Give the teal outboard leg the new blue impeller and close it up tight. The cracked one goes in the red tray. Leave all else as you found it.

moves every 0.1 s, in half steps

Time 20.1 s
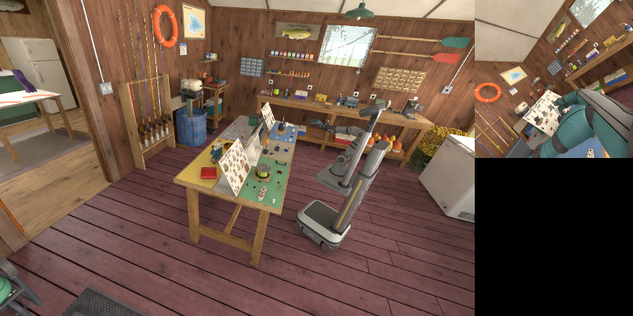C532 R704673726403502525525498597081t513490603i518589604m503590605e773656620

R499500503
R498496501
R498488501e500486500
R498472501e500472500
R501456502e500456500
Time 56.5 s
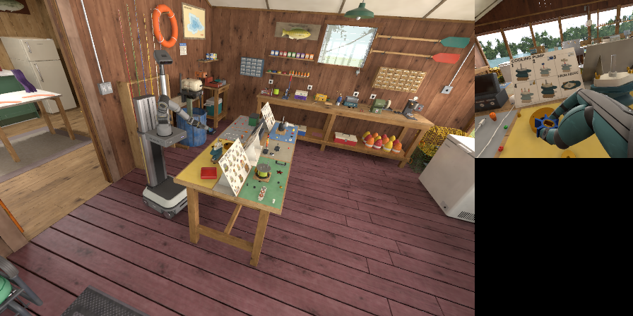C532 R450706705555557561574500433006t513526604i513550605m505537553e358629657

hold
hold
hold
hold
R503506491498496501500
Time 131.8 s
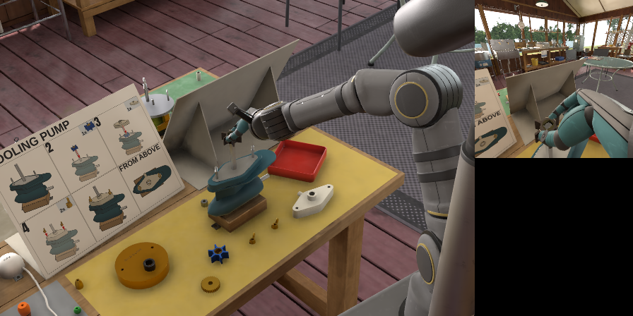C537 R484693528433571523532500595011t513522605i513554605m506538552e564626448

R509450509t500508498i501494499
R518466522t500507498i501495499
R532480536500498500500t499503499i500497499m500500502
R549502555m500499503
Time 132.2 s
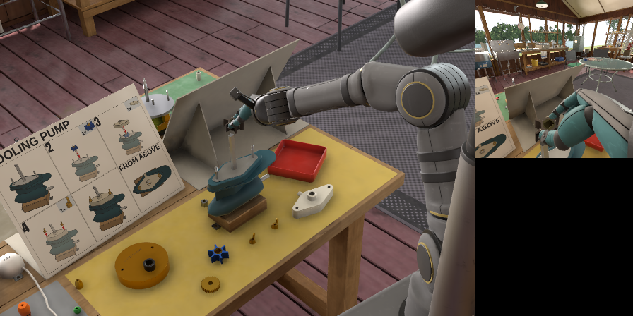C537 R487687530433571522532500595011t513522604i513555605m506538553e566625447

R563520571
R570542579m500500502
R575560584
R572578580500498500500e520542559
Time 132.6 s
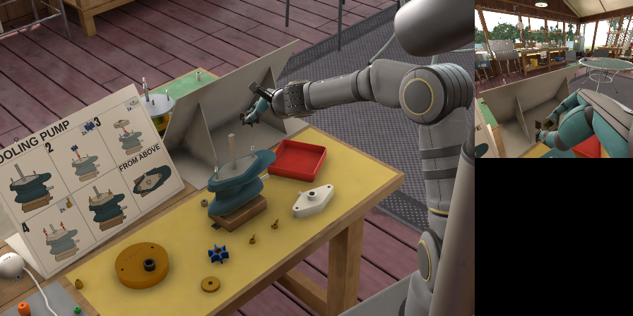C537 R496691541433571522531500595011t512522604i513555605m506537556e568628452

R569592576e528552570
R566600575
R565602572
R565604572t501504499m500500501
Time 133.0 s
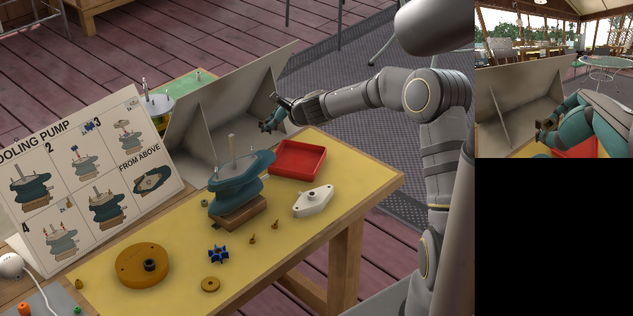C537 R507706553433571521530500595012t512522604i513555605m506537556e573637463

R563604571t501505499i501495499
R563604571502498501500t501506499i501494499m499500500
R562602568i501493499m500500498
R558594564t500507498i501492498
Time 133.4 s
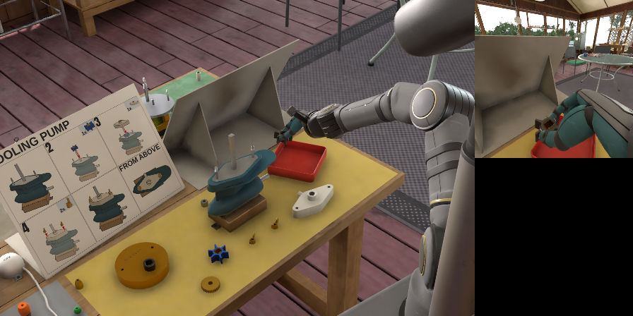C537 R516723564433571521530500596011t512522604i513554605m505537556e580651473

R550584556t500508498m500500498
R540564542500500500500t501509498m500501498
R530548530
R518526518t501507499i501494499
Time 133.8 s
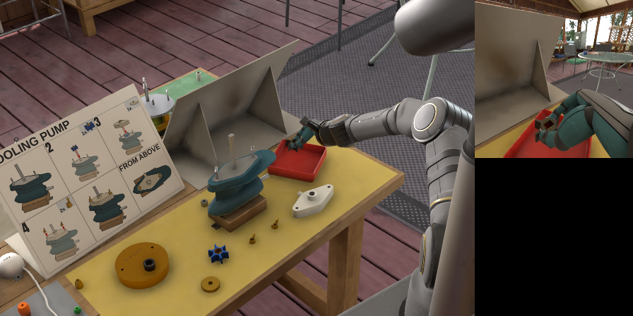C537 R523734572432571520529500596011t512522604i513554605m505538553e583663478

Rt501504499i501497499
Rt500503499m500499502
R500500500m500499503
hold
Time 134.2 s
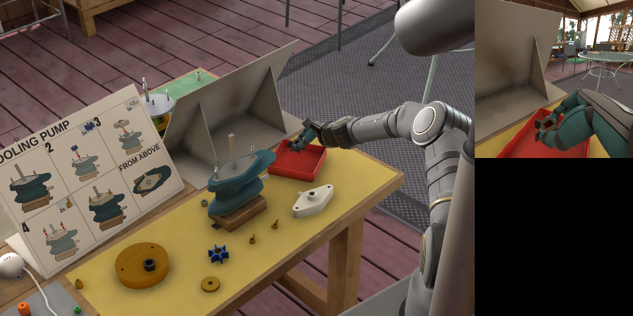C537 R524736573432571520529500596011t513522604i513554605m506537554e583665478

Rt500503500m500500502
R500500500
R500506500
R500516500
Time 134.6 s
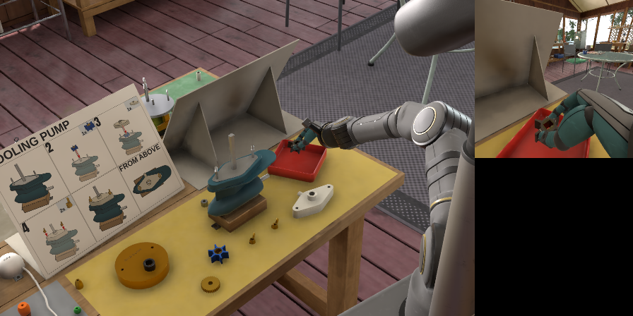C537 R524736573432571521529500596012t512522604i513554605m506537556e583665478

R500532500
R500546500
R500554500
R500554500
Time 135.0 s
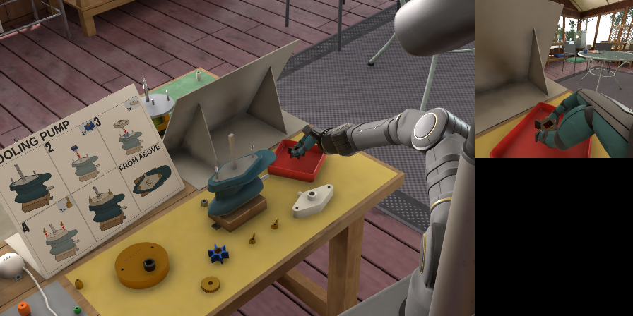C537 R524742573432571520529500596012t512522605i513554605m506537556e584670480

R500546500
R502532501
R500520500500502500500
R502512501
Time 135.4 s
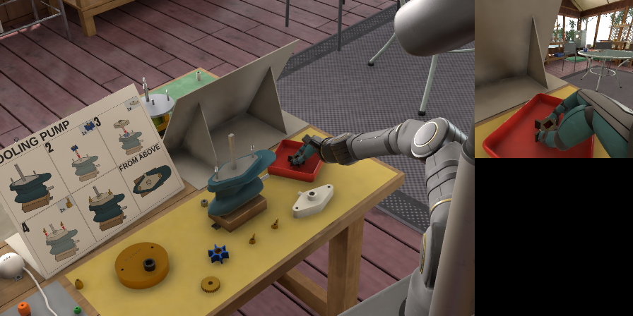C537 R524748573432571521529500596012t512522605i513554605m506537556e585676480

R500506500
Ri500498500
Rt500501500i500499500
Rt500499500i500501500
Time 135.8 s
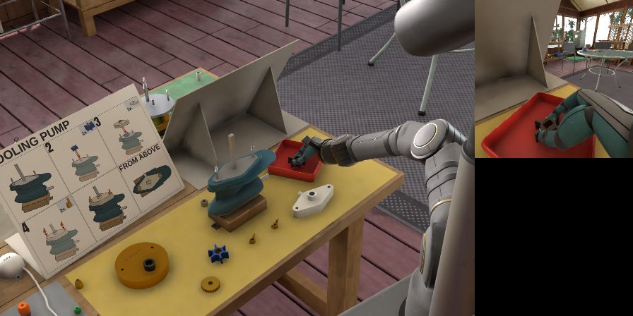C537 R524749573433571521530500595012t513522605i513555605m506537556e585676480

Rt499498500
Rt499497500i500502500
Rt499497500i500503500
Rt499493500i500507500m500500501
Rt499488499i499512500m500499503
Rt500491500i499510500m500499504
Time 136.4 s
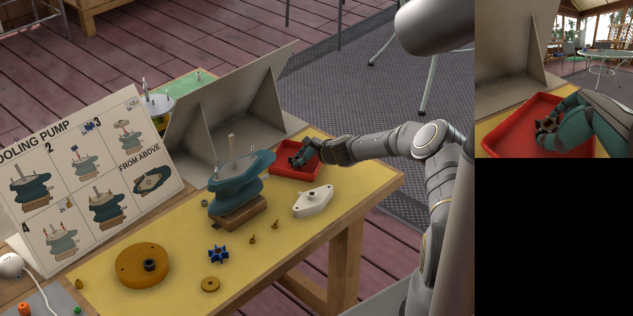C537 R524749573433571521530500595022t512515605i513562605m506537557e585676480

Rt500495500m500500504
Rm500500503
hold
hold
Rm500500501
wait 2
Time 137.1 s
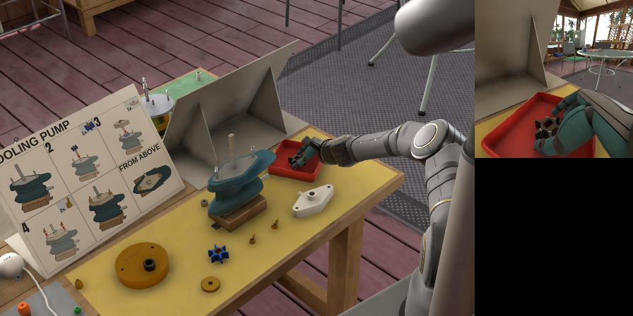C537 R524749573433571521530500595030t512510604i513568605m505536562e585676480

R503490499
R505480498
R511462496
R514446494
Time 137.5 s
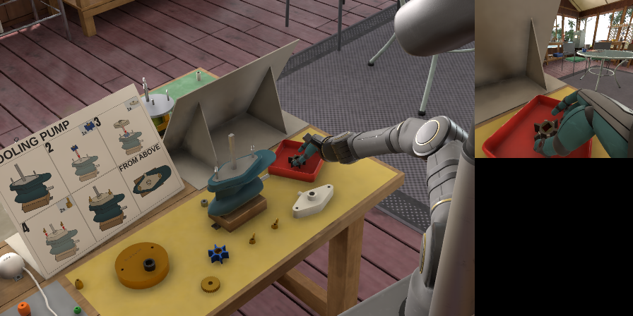C537 R525745573433571521530500595030t512510604i513568605m505536562e585674480

R516434481
R514432467499498497500
R509442442499496497500e542436474
R498456419500494496500e552444467
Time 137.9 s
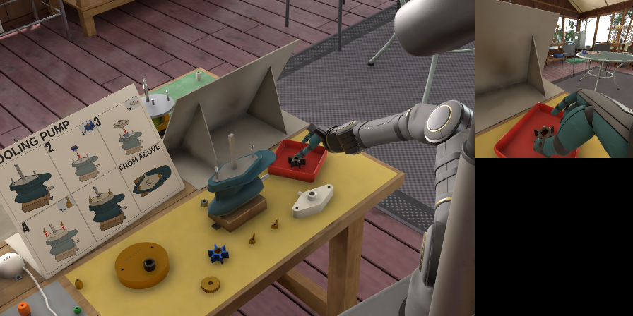C537 R527736567433571521529500596030t512510604i513568605m505536562e589664477

R488476394498494495500e559456466
R481490375498494495500i500501500e554462467
R473498364498492495500e544466468
R466500361498492495500e534468472
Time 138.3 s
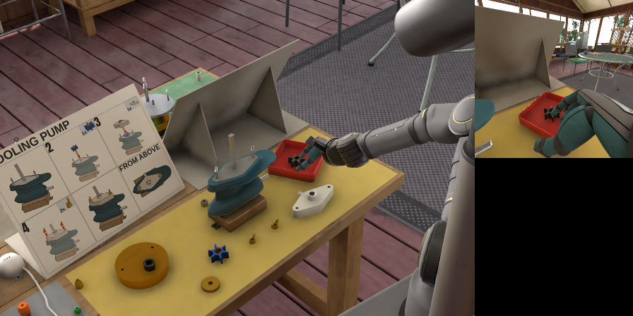C537 R524734548435573518526499596031t512510604i513569605m505536562e598657472

R458498363499492493500e516468477
R451498364497492492500e502468483
R440494368497492492500e486468488
R435492370497492492500t501499500
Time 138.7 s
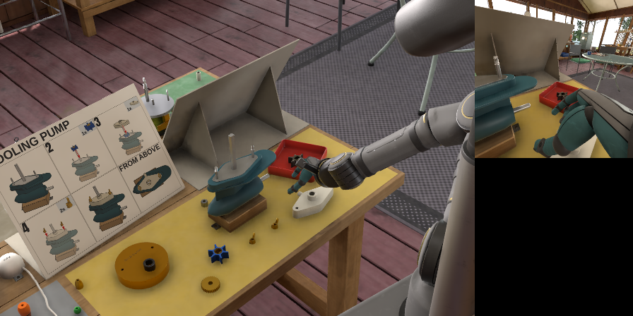C537 R517733527437576515523499597031t512510604i513569605m505536562e599652469

R428490374497492492500
R425494376497492492500
R418498382496492494500e440488513
R412504390498492495500e429504521
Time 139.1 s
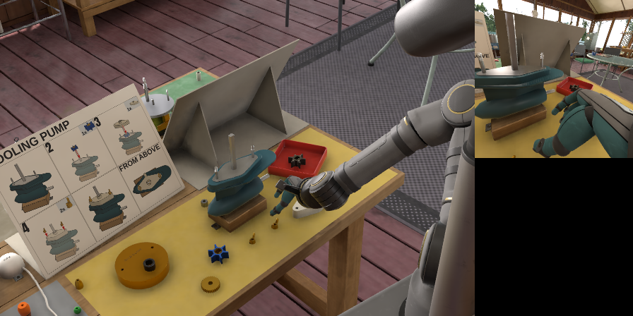C537 R505733508439579512519499598031t513509605i513569605m505536562e592648469

R404514400498494495500e417518528
R399522410499494493500e405528531
R400524422499494493500e401536529
R408524433499494493500
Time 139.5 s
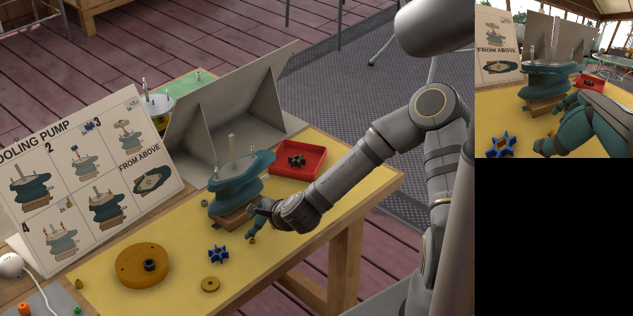C537 R490736494442581510516499599031t513509605i513569605m505536562e579652474

R428520447498496495500
R449516464
R470508479498498499500
hold
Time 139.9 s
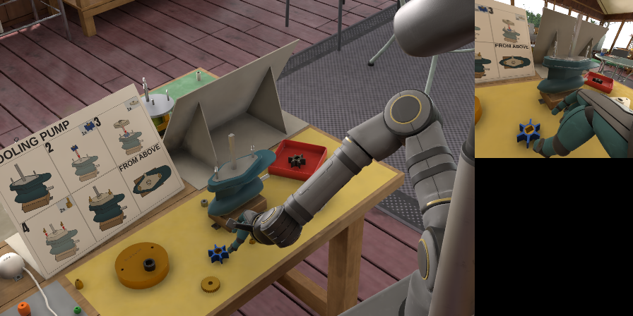C537 R482738488443582508514500599031t513509605i513569605m505536562e568655475

hold
hold
R500500500
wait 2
R496506503
R491514505500502500500
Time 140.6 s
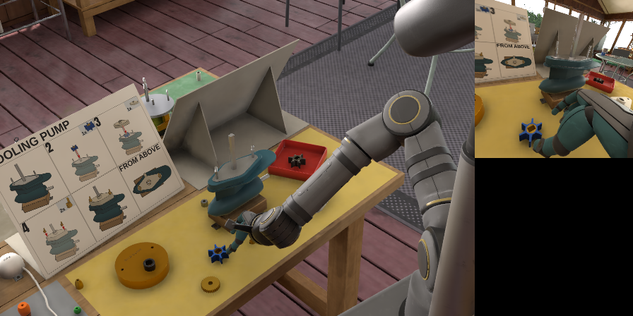C537 R481738488443582508514500599031t513509605i513569605m505536562e568656475

R482526509500504500500
R474536512500506500500
R471544515500506500500
R470546512500506500500
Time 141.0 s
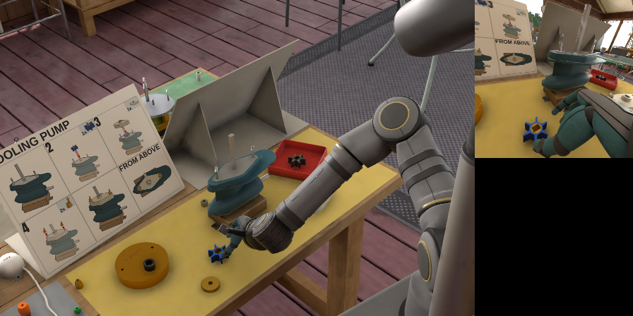C537 R478743490443582509516500599031t513509605i513569605m505536562e563660476

R475540510
R479530507
R487520505
R492512503
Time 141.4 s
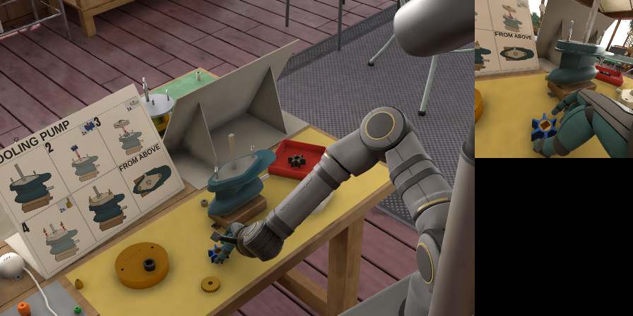C537 R474749491444582510518500598031t513509605i513569605m505536562e558665477

hold
hold
hold
Rt500503500i500497500
Rt500505500i500495500
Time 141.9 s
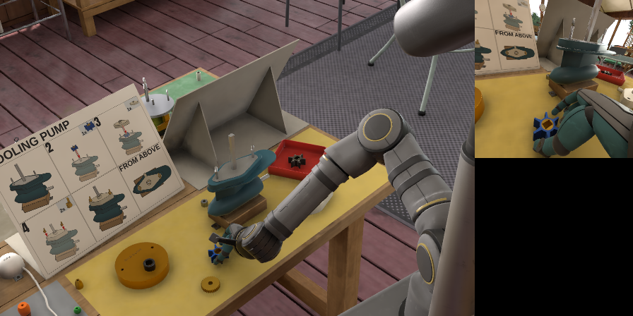C537 R473750491444582510518500598030t513510605i513568605m505536562e558666477

Ri500495500
Rt500505500i500495500
Rt500504500i500496500
Rt500504500i500496500
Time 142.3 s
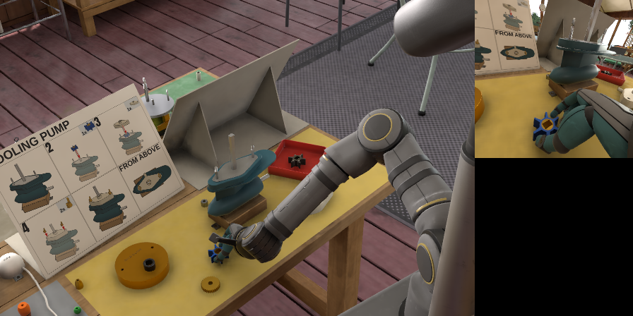C537 R473750491444582510518500598022t513515605i513562605m505536562e558666477

Rt500504500i500496500
Rt499504500i500496500
Rt499504500i500496500
Rt500505500i500496500
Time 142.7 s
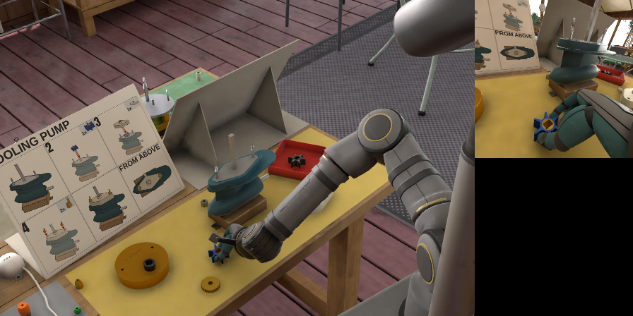C537 R473750491444582510518500598015t513519605i513558605m506536562e558666477

Rt500505500i500496500
Rt500501500i500496500
Rt500501500i500500501
Rt500505499i500496499m500500499
Rt500510498i501492498m500500497
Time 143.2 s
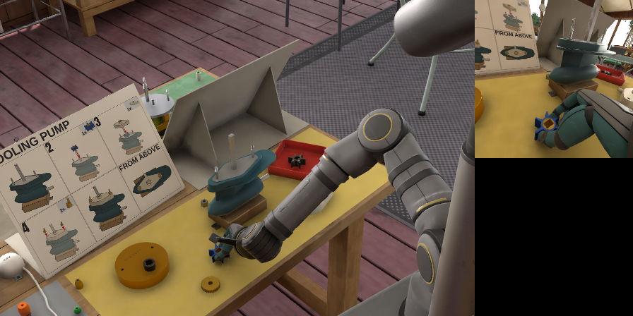C537 R473750491444582510518500598012t513522605i513555605m506536562e558666477

Rt501512497i502490497
Rm500500497
Rt501507498i501493498m500500497
Rt500504499i500495499
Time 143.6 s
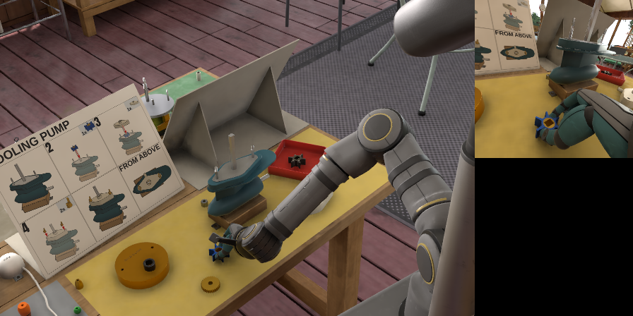C537 R473750491444582510518500598008t513525604i514554605m506537558e558666477

Rm500500497
hold
hold
R500490500
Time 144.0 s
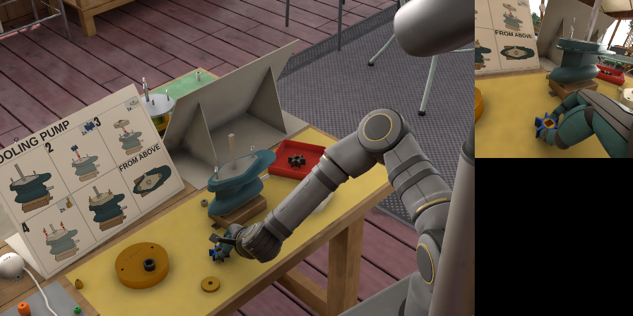C537 R473750491444582510518500598008t513525604i513554605m506537556e558666477

R500480500e507492499
R500460500e513480497
R501440503e521466494
R505418507500502500500e528448489
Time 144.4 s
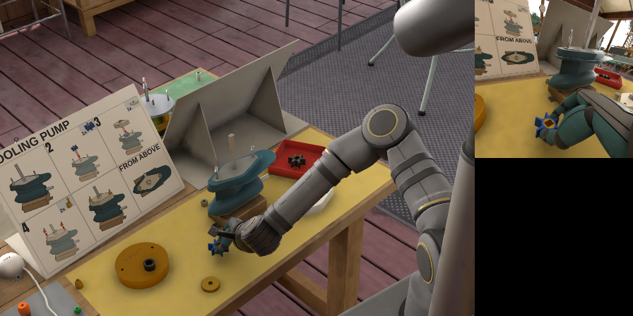C537 R473744491443582510518500598008t513525604i513553605m506537556e559663477

R509400513e536436482
R516384521500504500500e545428477
R522376528500506500500e552426472
R525370535500506500500e556426467
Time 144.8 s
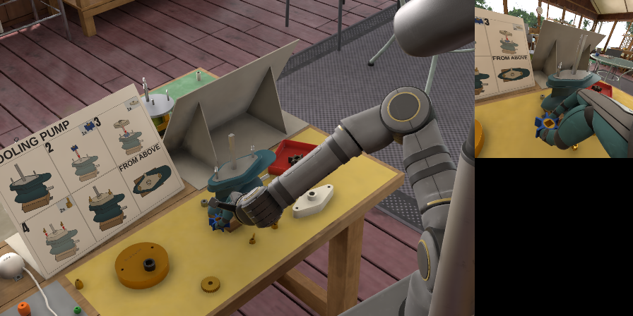C537 R476726494444582512520500598008t513525604i513553605m506537556e566653474

R528368538500508500500t501505499i501495498m500501500e558432464
R530366544500508500500t501504500e557438461
R531368546500508500500i500495499e552446461
R526376555500508500500t501506499i500495499e545458467
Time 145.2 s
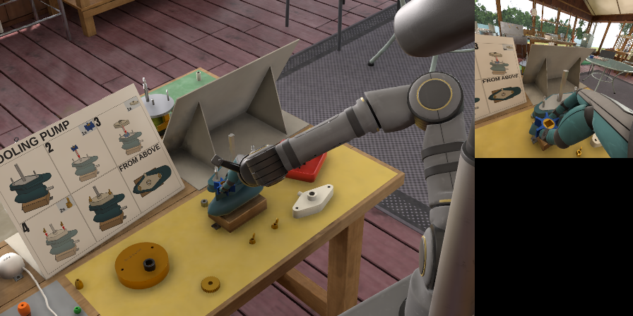C537 R480706501444582514525500597008t513525605i513553605m506537556e575643468

R523388567500508500500t500505499i500496500e534472476
R519406585500508500500i501496499e520490490
R515426601500508500500i501495499
R511448605500508500500t501504499
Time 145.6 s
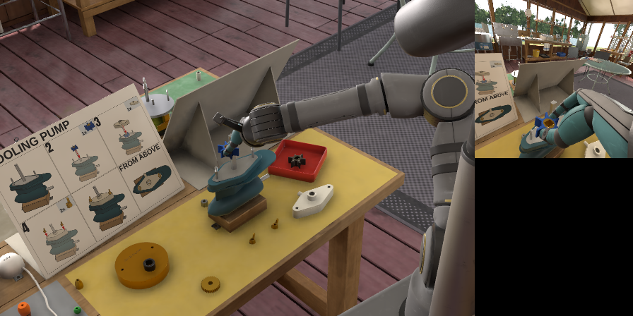C537 R483691514445582516529500596008t513525605i513553605m506537556e579640465

R511466601
R509480582
R508490562502504501500t501506498i501493498m500500499
R507496537t500505498i500495498
